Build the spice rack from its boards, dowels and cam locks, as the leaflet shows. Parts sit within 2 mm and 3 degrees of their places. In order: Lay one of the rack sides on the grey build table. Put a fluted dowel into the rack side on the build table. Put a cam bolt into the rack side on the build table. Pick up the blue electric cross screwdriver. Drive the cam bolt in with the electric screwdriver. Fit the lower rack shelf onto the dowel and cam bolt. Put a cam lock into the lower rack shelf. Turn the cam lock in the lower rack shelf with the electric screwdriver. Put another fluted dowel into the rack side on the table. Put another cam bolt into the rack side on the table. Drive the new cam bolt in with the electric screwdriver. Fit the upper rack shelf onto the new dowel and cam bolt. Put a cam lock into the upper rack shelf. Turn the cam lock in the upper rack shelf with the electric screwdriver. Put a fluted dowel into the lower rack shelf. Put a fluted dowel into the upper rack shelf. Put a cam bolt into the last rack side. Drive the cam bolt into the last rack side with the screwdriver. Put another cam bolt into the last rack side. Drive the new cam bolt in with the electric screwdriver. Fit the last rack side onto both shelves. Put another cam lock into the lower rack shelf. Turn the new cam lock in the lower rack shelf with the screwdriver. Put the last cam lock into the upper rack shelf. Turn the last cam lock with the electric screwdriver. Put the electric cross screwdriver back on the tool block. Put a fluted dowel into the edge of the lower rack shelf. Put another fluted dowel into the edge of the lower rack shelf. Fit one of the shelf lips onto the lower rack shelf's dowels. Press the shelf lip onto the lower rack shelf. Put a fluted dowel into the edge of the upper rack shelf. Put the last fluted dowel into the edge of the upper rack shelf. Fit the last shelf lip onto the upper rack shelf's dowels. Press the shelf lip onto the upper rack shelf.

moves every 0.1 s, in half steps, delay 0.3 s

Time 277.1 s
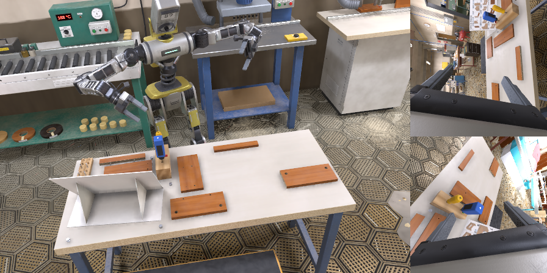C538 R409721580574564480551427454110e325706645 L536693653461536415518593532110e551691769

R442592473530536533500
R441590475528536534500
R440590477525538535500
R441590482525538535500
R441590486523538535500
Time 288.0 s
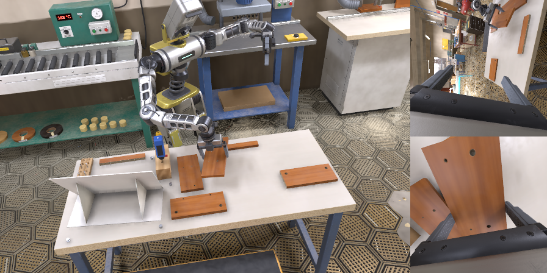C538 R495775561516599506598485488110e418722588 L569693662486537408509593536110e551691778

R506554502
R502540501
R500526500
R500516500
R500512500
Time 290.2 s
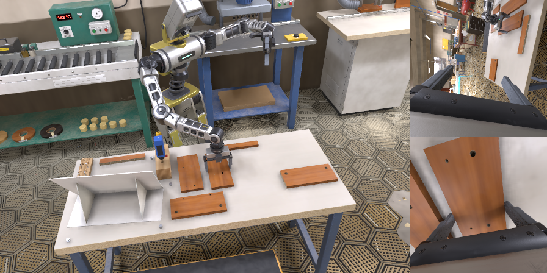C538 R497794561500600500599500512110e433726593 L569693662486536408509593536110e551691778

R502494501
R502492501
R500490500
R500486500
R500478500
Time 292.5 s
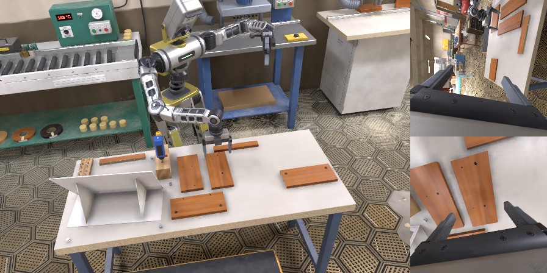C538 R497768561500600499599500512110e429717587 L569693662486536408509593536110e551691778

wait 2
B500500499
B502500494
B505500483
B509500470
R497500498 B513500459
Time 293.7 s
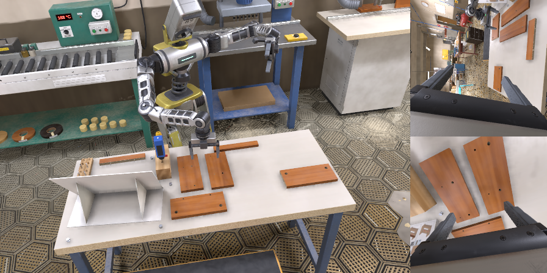C538 R479764550500600499600500497110e418715585 L565693639472536411514593534110e563691759

R498502499 L499500497 B522498425
B522499427
B522499430
B520499436
B517499443
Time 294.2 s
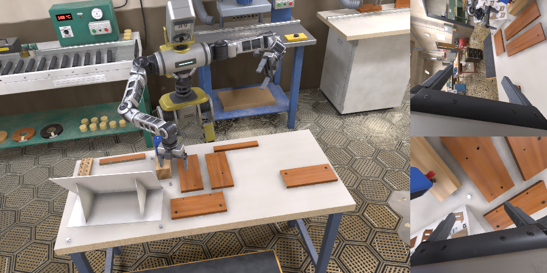C538 R441764536500600500595500469110e393715587 L549693597448536423523593529110e581691714

B514499452
R502498500 B512499462
L502500502 B508500473
L502500502 B504500485
R502498502 L504498506
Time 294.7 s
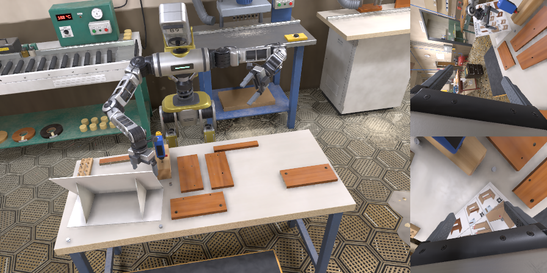C538 R410765533500600500586500449110e374715594 L529693568433537436529593523110e586691673

hold
L500500500
hold
hold
hold
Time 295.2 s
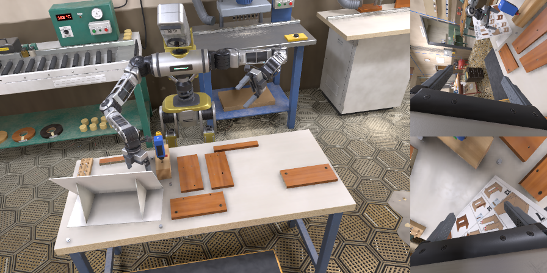C538 R405764533500600500584500446110e370715596 L526693564430536438529593522110e586691664

hold
R480504509503510490460
R459508520507522478460
R439508527510530467460
R427506530512534463460
R419504530512538463460
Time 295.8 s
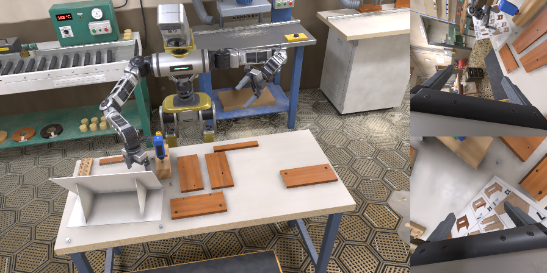C538 R404765534503600501582498443105e368716597 L526693564430536438529593522110e586691664

R414504532512540465485
R406504535512540465500
R400504539512542467500
R398506543512542469500
R398508547509542472500
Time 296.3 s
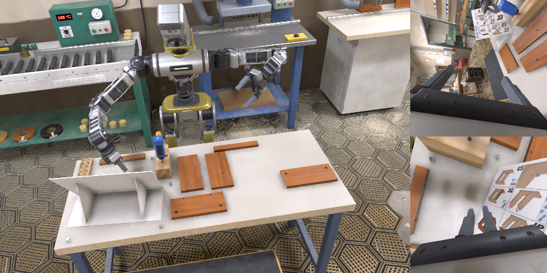C538 R383766542536593505555483418020e351719610 L525693564430536438529593522110e586692664

R400512551507540474500
R401514557507538476500
R405518561507538478500
R407520567505538480500
R409524571505538482500
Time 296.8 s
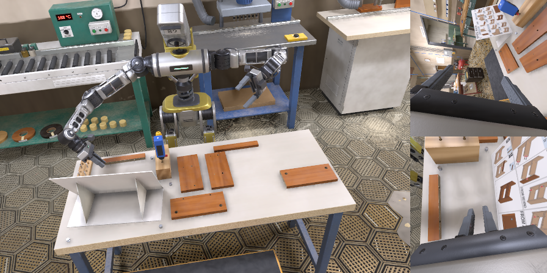C538 R355768554561579493513481403020e338718629 L525693564430536438529593522110e586692664

R414524572505536484500
R416524576507536488500
R420524580510536492500
R426520580512536495500
R434516575514536499500
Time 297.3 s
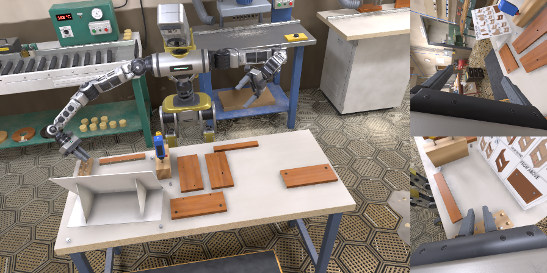C538 R329774573569567472474487404020e331715645 L525693564430536438529593522110e586692664

R447510563514530501500
R462508546512524503500
R481504525508514504500
R496502508
hold
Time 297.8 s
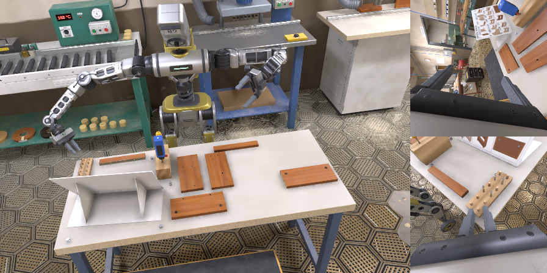C538 R311778592560568458445497417020e327705655 L525693564430536438529593522110e586691664

hold
hold
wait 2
R515502487
R533506474
R542514468
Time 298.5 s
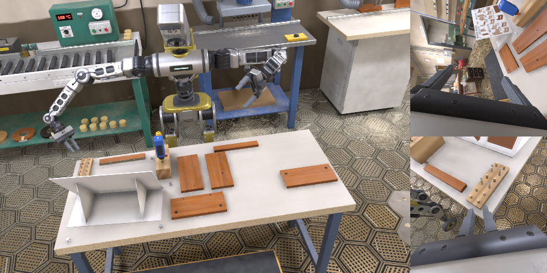C538 R307779597555571456438500421020e326700655 L525693564430536438529593522110e586691664

R542520468
R529528479
R512534491
R502532498
R500522500
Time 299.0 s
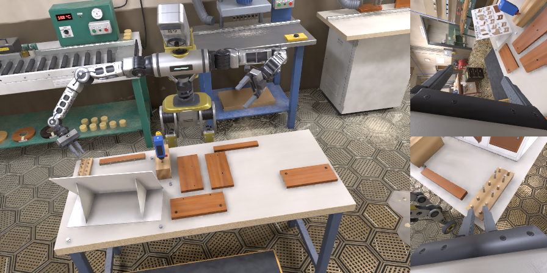C538 R316782590555571457438500421020e326699654 L525693564430536438529593522110e586692664

R500512500
hold
hold
hold
R500500500500500500480
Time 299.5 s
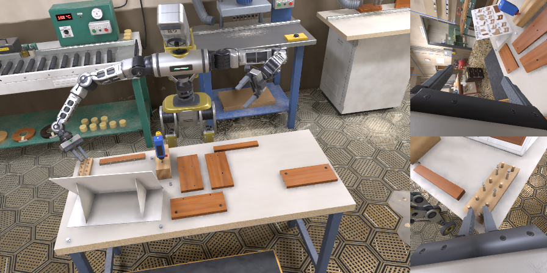C538 R317789589556571456438500421020e327709656 L525693564430536438529593522110e586691664

hold
hold
hold
R498486500
R498464500
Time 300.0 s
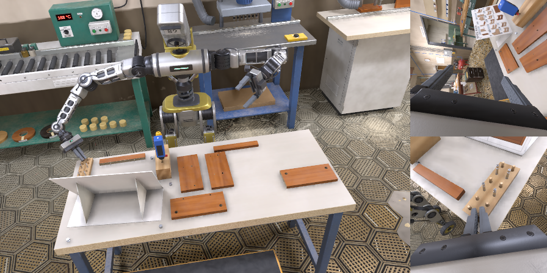C538 R317789589555571456438500421006e327709656 L525693564430536438529593522110e586691664

R514446501500498494500
R546440502497492482500
R578450502494488470500e502444464
R602466507492486458500e502492494
R617478514492486452500
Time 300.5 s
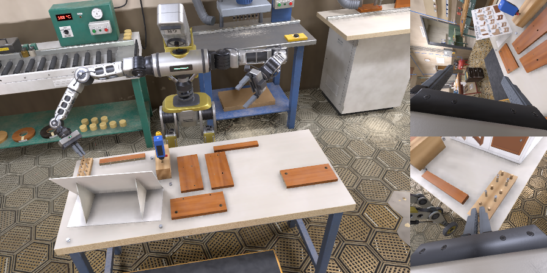C538 R318782589557570456438501421006e326699654 L525693564430536438529593522110e586691664

R621484520492486454500
R621490526494488462500
R622496530494492468500
R618502534497496472500
R616506538499498474500e499530528
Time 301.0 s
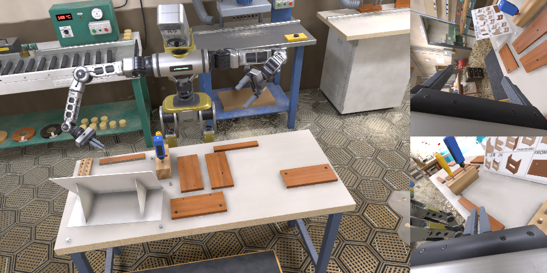C538 R346773592583541462452516414006e326696653 L525693564430536438529593522110e586692664

R614508538499500478500
R612508538501500484500
R614510536501500488500
R614512534501502490500
R614512532504502492500
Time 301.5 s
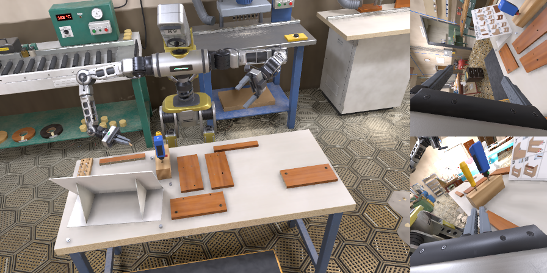C538 R383774602592515464461525411006e326703658 L525693564430536438529593522110e586692664

R614514532506502496500
R616514528506504500500e525558525
R617512524506504502500
R617512518508502506500
R619512512508502508500
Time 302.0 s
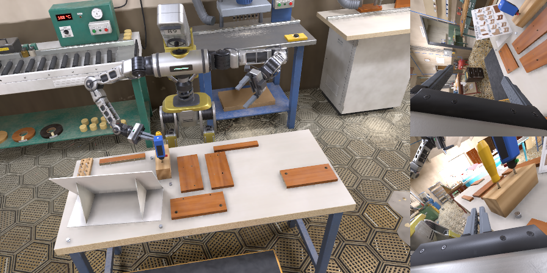C538 R415777612592508462462531413006e330718669 L525693564430537438529593522110e586692664

R618510506509502512500
R618510498511500515500
R618508488511500519500
R617508478509502526500
R612508466508502532500e577566398
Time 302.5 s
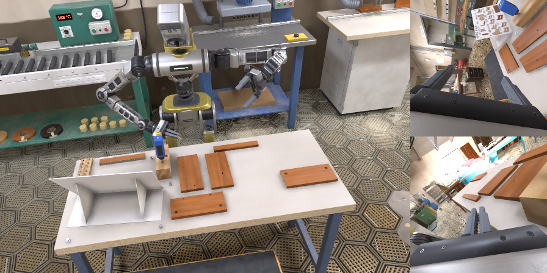C538 R448779615590516461457535417006e341737671 L525693564430537438529593522110e586691664

R606508455506500538500e594558387
R592512449504500546500
R571512444501504552500
R549510443497504554500
R529510448493504550500
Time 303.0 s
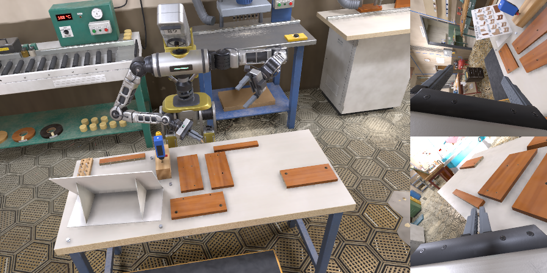C538 R479781606582543461447528420006e361755648 L525693564430537438529593522110e586692664

R514508461494504536500
R505504484497504516500
hold
R498500500500500500500
hold
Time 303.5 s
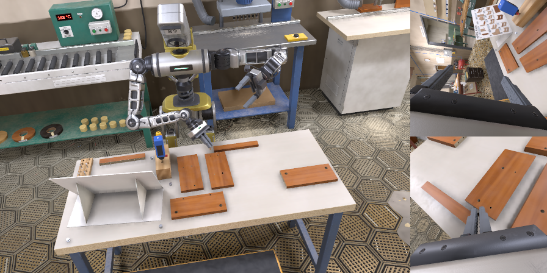C538 R489783594556570457438501421006e387758626 L525693564430536438529593522110e586691664

hold
hold
hold
R517502487
R535504474
R541504470
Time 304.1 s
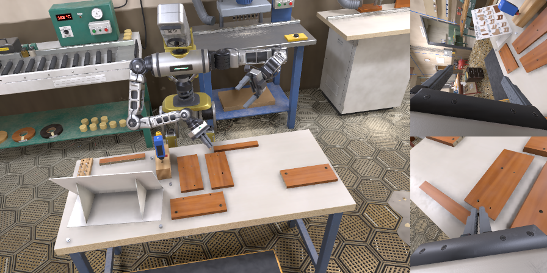C538 R489783594556571456438500421006e388758625 L525693564430536438529593522110e586692664

R539504470e539498488
R527506479
R515508489
R506508496
R502508498
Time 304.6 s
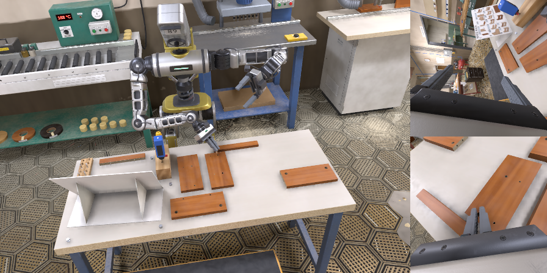C538 R498785587556571456438500421006e396757622 L525693564430537438529593522110e586692664

hold
R498504498
R500504500
hold
R502504502
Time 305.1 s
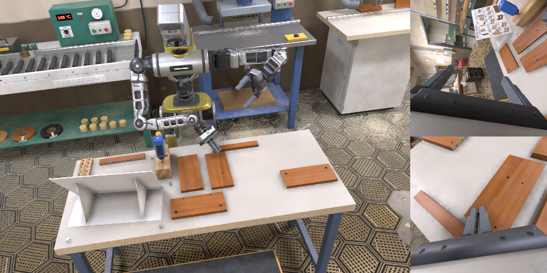C538 R499786586556571456438500421006e398757622 L525693564430536438529593522110e586692664

R500504502
hold
R498506502
hold
R498506500
R498510500
R500512500
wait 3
R498498502
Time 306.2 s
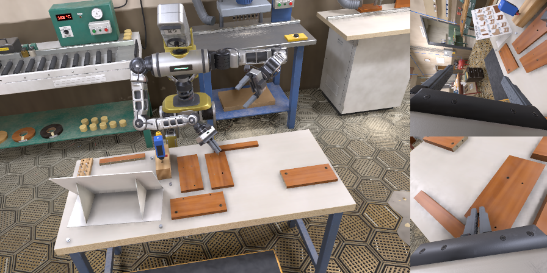C538 R499786586556570456438500421006e398757622 L525693564430536438530593522110e586692664

R494486504
R487480511
R475490519
R469498524
R471498523
R471498521
